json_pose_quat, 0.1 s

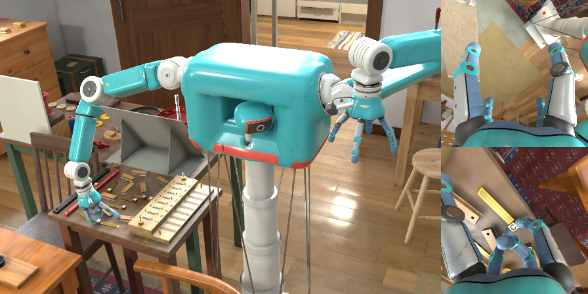R 230 -558 17, -2 19 -98, 12 -97 -19, 67, tips 0 -97 106, 11 0 123, 0 -17 79, -11 0 123. L 269 379 559, 0 0 -100, 1 -100 0, 126, tips 0 73 123, 73 0 123, 0 -73 123, -73 0 123. Base. Camera 1318 573 1162, -76 -41 -50, -45 89 -6
{"right": {"position": [0.230, -0.558, 0.017], "rotation": [0.097, -0.993, -0.060, 0.007], "gripper": 0.067, "thumb": [0.000, -0.097, 0.106], "index": [0.011, 0.000, 0.123], "middle": [0.000, -0.017, 0.079], "ring": [-0.011, 0.000, 0.123]}, "left": {"position": [0.269, 0.379, 0.559], "rotation": [0.002, -1.000, -0.003, -0.002], "gripper": 0.126, "thumb": [0.000, 0.073, 0.123], "index": [0.073, 0.000, 0.123], "middle": [0.000, -0.073, 0.123], "ring": [-0.073, 0.000, 0.123]}, "base": [0.000, 0.000, 0.000]}

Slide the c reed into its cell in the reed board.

{"right": {"position": [0.230, -0.557, 0.051], "rotation": [0.097, -0.993, -0.065, 0.007], "thumb": [0.000, -0.098, 0.105], "index": [-0.005, 0.000, 0.114], "ring": [0.005, 0.000, 0.114]}}
